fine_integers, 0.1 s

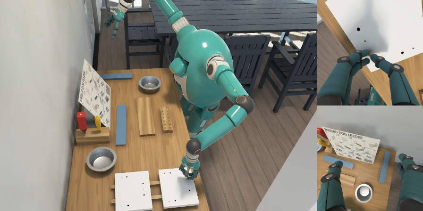R 507 -262 474, 56 0 -83, 4 -100 3, 126, tips 0 -75 146, 12 74 147, -12 74 147. L 344 606 75, 0 -1 -100, 72 -69 1, 0, tips 0 9 146, 12 -9 148, -12 -8 146. Base. Camera 805 1254 1283, -29 -67 -68, -93 36 4
50653,-26200,47402,29935,719,9083,12610,0,-7498,14555,1152,7374,14669,-1152,7374,14669,34368,60640,7521,28845,12275,2,40,0,922,14589,1151,-900,14760,-1151,-756,14647,0,0,0

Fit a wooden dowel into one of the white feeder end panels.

50650,-26201,47403,29935,719,9083,12610,0,-7487,14560,1151,7360,14675,-1152,7360,14675,34288,60601,7117,28847,12271,1,33,0,709,14512,1151,-604,14674,-1152,-770,14656,3,0,0
